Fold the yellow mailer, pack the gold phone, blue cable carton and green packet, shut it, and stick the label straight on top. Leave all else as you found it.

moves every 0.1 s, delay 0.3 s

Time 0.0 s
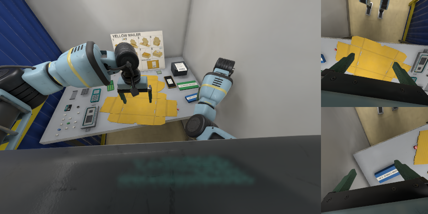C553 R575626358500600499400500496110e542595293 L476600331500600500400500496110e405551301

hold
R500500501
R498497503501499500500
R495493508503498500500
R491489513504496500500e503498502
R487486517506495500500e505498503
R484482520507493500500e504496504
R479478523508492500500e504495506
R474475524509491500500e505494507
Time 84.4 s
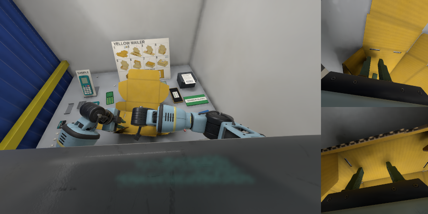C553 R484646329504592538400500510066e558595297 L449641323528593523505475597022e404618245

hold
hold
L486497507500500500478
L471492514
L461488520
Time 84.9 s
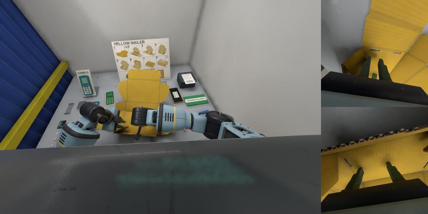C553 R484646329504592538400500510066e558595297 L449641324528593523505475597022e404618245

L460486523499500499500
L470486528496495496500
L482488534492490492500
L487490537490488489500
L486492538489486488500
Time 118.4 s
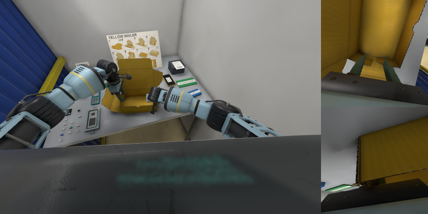C553 R495644375497582557400499497010e561588304 L442630368507600503500503400052e405573297

hold
R500515502
R500508502
R499502502
R499498502504501499510
R499498502504501499504
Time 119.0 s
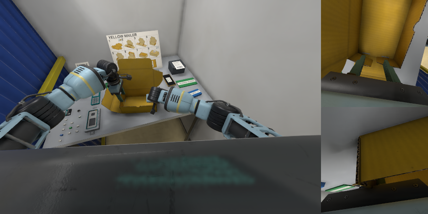C553 R496644374497583556400499497010e561588303 L442630367507600503500503400052e405573297

hold
R500503500
hold
L500504499500500500500
hold
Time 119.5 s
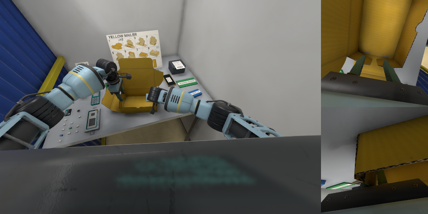C553 R496642374498581559400500498015e562587303 L442629368507600503500503400052e405573296

hold
hold
R500503499500501500497
hold
R500503499500500500497 L500502500
R500503499500500500497
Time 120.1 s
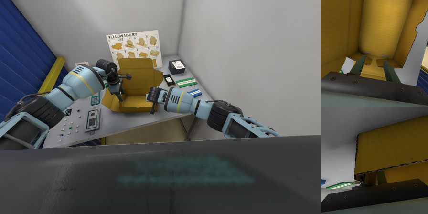C553 R496642374499581559400500498014e562588303 L442629368507600504500504400052e405573296

hold
R499503499500500500497
hold
hold
R499503501
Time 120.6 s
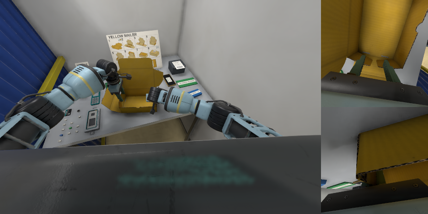C553 R496642374499581559400500499009e562588303 L442629368507600504500504400052e405573296

R499503502500499500500
R500506503
R500511502e499501500
R501515501e498502499
R501519501500500500500
R501521501
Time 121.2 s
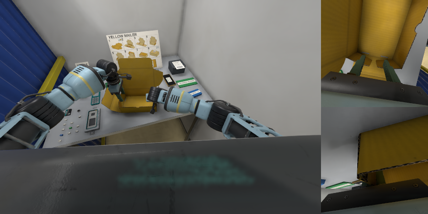C553 R496643375498581559400500497009e562587303 L442629368507600504500504400052e405573296

R501523501
R501524501
R501524501
hold
R501523502
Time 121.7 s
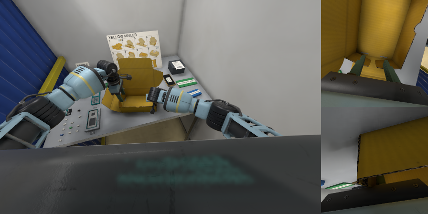C553 R495644376498581559400500497010e561587304 L442630368507600503500503400052e405573297

hold
hold
hold
hold
hold
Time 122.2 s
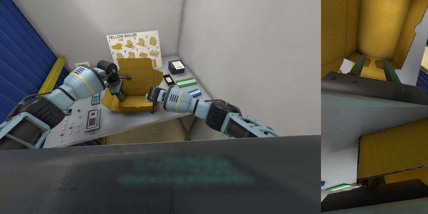C553 R495644375499582557400500497010e560587304 L442630368507600503500503400052e405573297

hold
hold
hold
hold
hold
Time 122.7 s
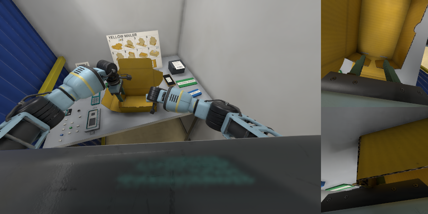C553 R495644375499582557400500498010e560587304 L442630368507600503500503400052e405573297

hold
hold
hold
hold
hold
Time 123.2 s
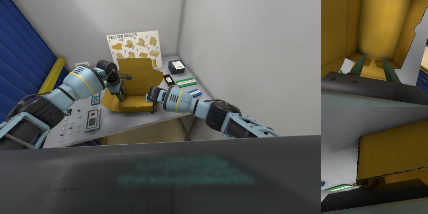C553 R495644375499582557400500497010e560587304 L442630368507600504500504400052e405573297

L500497503
L498493503499500499517
L489496503498498494500
L482502503497496489500
L486506503498497492500
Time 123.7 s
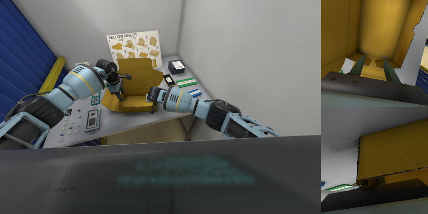C553 R495644375499583556400500497009e560587304 L442628368507600504500504400052e405573297

L495507503
L500508502
L500508502
L499507502
L500507503499500500496
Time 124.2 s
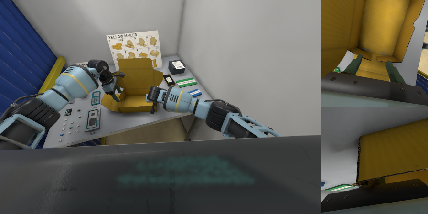C553 R495644375499583556400500497009e560587304 L437629368517599501504501400069e402573295

L503507503499500506500
L506506503499500511497
L509507502499502508496
L508507502499503503497
L505508502499502500497
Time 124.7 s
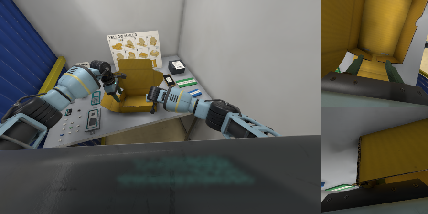C553 R495644375499583556400500497010e560587304 L438630369511599502504501400061e403573296

L503508503500501500497
L502508502500500500497
L501508502499500500497
hold
L500508503500500500497
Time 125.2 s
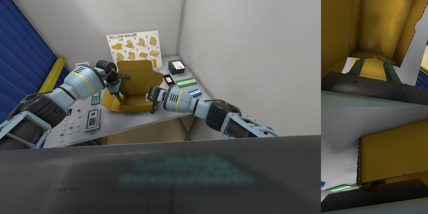C553 R495645375498583556400500497010e560587304 L441631369507600501502501400054e406573298

hold
L500508503500500500497
hold
L500508503500500500496
hold
hold
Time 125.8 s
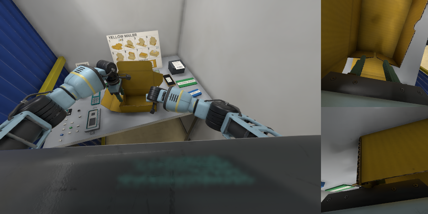C553 R495645375498583556400500497010e560587304 L441631368507600501502500400051e406573298

R501522503
R501523503
R501524503
R501525503
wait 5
R501515503
R501506503505500500515
R501500503
R500496503
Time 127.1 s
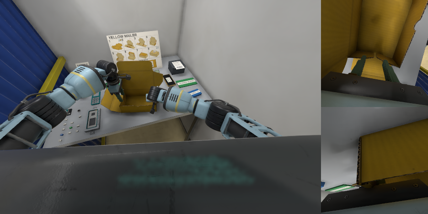C553 R495645375498583556400500497010e560587304 L441631369507600501502501400048e406573298

R500497503
hold
hold
hold
hold
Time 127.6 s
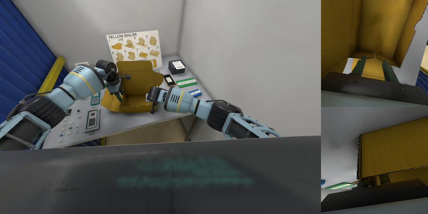C553 R496642374499581559400500497025e562587303 L441631368507600501502501400047e406573297

hold
hold
R500506499
R500508499
R500508500
hold
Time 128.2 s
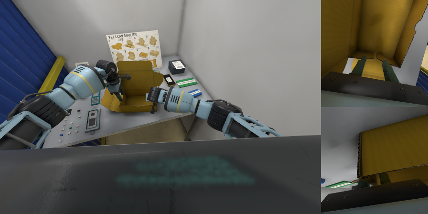C553 R496642375498580560400500497025e562587303 L441631368507600501502501400047e406573297

hold
R500505500499500500476 L500499500
L497491499500500500494
L483485499503500502500
R501505500 L467487498505499504500
R499509501 L463496498503499504500
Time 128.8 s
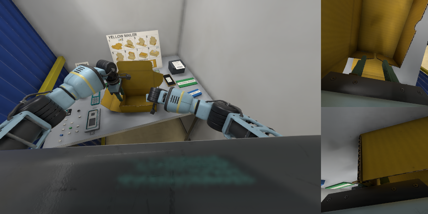C553 R496643374498581559400500497015e562587303 L441630368507600501502501400047e406572297

R498513501 L469505499500499504500
R498514501 L483507500
L495505501499500501500
L499503502
hold
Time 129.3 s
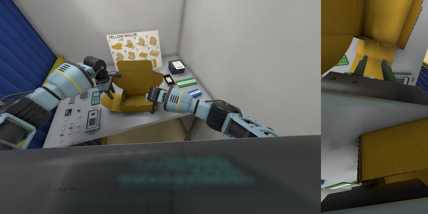C553 R495643375499581559400500497009e561587303 L427625368501600506503506400041e397570293

L500503502
L500513502
L500523501499500500500
L502524501
L505519502500500500504
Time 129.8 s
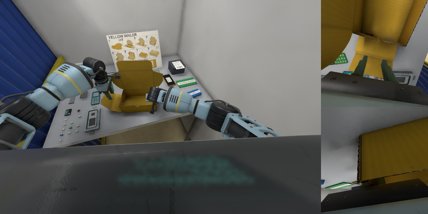C553 R495643375499581559400500497009e560587303 L425627368500600506503506400041e397570293

L514511503
L524505503500500500506
L530501503e516506506
L530501503500500500512
L528502503
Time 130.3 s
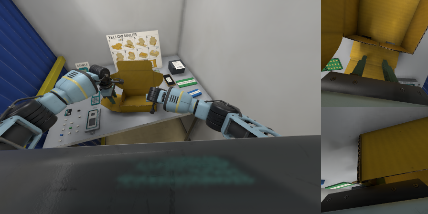C553 R495643375499581559400500497009e561587303 L429636368500600505503505400045e400574294

L525501504500500500518
L522501503
L517501503500500500524
L513501502
L508501502
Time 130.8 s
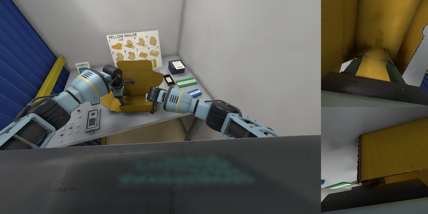C553 R495643375499581559400500497009e561587303 L444636368499600505503505400076e409576297

L504501502
hold
hold
hold
hold
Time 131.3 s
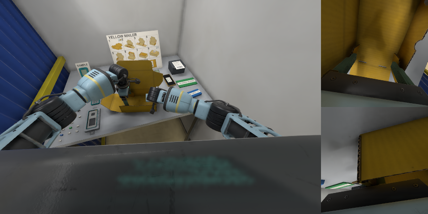C553 R495643375499581559400500497009e560587303 L450636368499600505503505400100e413576299

hold
L499502501
hold
hold
L499502501
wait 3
L495494501499500499490
L490485501499500499490
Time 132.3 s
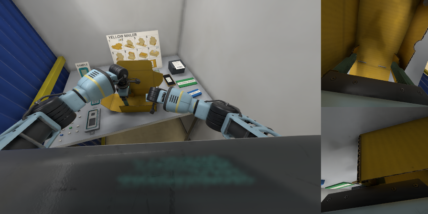C553 R495643375499581559400500497009e560587303 L450636368499600505503505400100e412576299

L488474502500500500460
L486469502501501500460
L478476501502509501460
L468488500504518503462
L461493500505524504500
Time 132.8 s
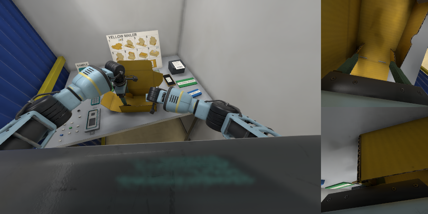C553 R495643375499581559400500497009e560587303 L447630368500600505503505400084e409573298

L459492500506526505486
L460491500506526505500
L461492500506527505495
L464495501505527506500
L466497501505527507495
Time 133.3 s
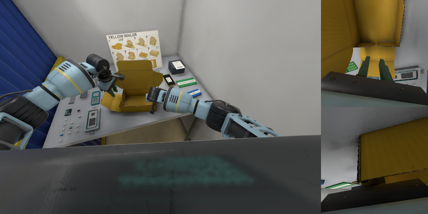C553 R495643375499581559400500497009e560587303 L430620367497599514470513406027e394568292

L469500501505527508500
L472504501505527508500
L478511501505528508500
L481517501505528509500
L487524501506527510500
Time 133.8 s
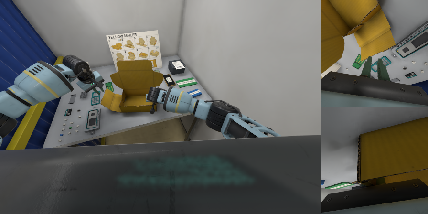C553 R495643375499581559400500497009e560587303 L411617367496596527426515435017e380564282

L493528501506525509497
L497529501504521508500
L499524502503515506500
L500514502501508503500
L500506501
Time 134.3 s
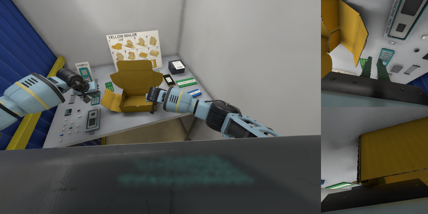C553 R495643375499581559400500497009e560587303 L403627366497592540402505482014e375567274

hold
hold
L512504503
L525505503500500500506
L527504503
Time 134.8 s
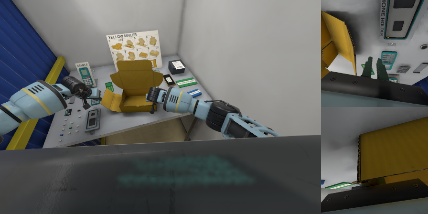C553 R495643375499581559400500497009e560587303 L403633366498591542400500496014e375569273

L521500503500500500521
L520493503
L521486503499500499516
L523482503
L525482503500500500500
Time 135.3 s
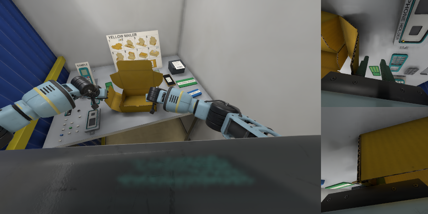C553 R495643375499581559400500497009e560587303 L414633367498590543400499496035e378570277

L528484503
L531487503
L530492504
L528499504
L523507505501500500500
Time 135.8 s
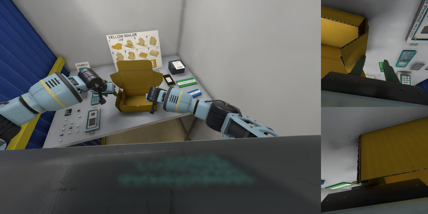C553 R495643375499581559400500497009e560587303 L428623367498590543400500496050e382568282

L518513507504500500500
L512518508505500500500
L508522507506501500496
L503523508507501500500
L501522507506500500500
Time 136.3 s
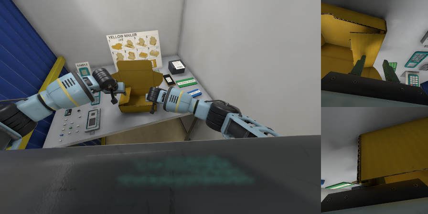C553 R495643375499581559400500497009e560587303 L441625369498589546400499496049e389570288

L499515505504500500500
hold
hold
hold
hold
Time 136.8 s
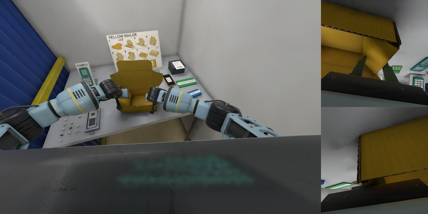C553 R495643375499581559400500497009e560587303 L443633372498584555400500497046e391576287

hold
L497509504502500500488
L495516506505500500475
L494519504
L493517503501500500490
L495518502500500500490
L494519501499499501477
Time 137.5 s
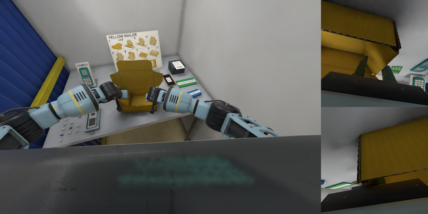C553 R495643375499581559400500497009e560587303 L442636373498582558400500497031e391578286

L495515501
L495509501
hold
L498507502
hold
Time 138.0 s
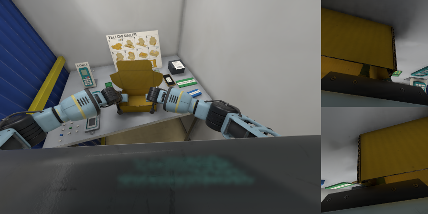C553 R495643375499581559400500497009e560587303 L440642373498581559400500497022e391580284

hold
hold
hold
hold
hold
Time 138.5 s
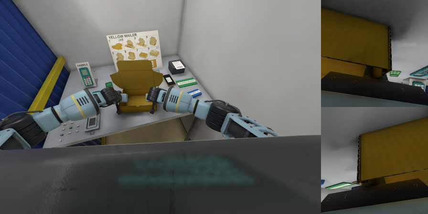C553 R495643376499581559400500497009e560587304 L439642373498581559400500497009e391580285

hold
hold
L501506502500500500500
hold
L501507502500500500506
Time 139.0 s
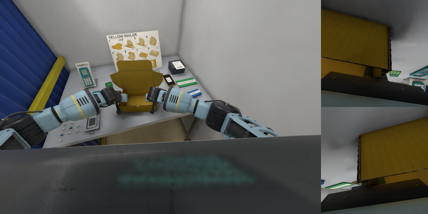C553 R495643375499581559400500497009e560587303 L439642373498581559400500497009e391580285

L501511502
L501515501
L501518501500500500506
L501521501
L501523501
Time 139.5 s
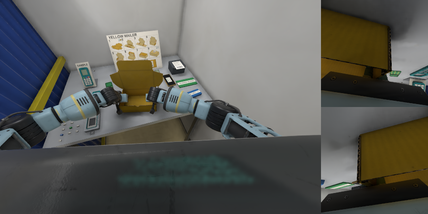C553 R495643376499581559400500497009e560587304 L439642373498581559400500497009e391580285

L501524501
L500523502501500500506
L500523502
hold
hold
